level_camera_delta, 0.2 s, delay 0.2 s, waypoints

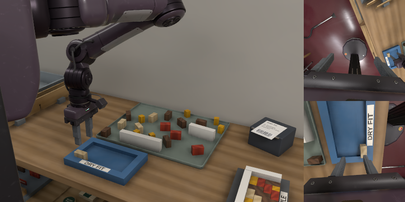R -220 530 887, 0 100 0, -45 0 -89, 47. L -575 213 797, 0 100 0, 85 0 52, 110. Base. Camera 1470, 0 41 91, 100 -1 0

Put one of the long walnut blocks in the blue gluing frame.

R540502602500502500500 L500500501 B500500500
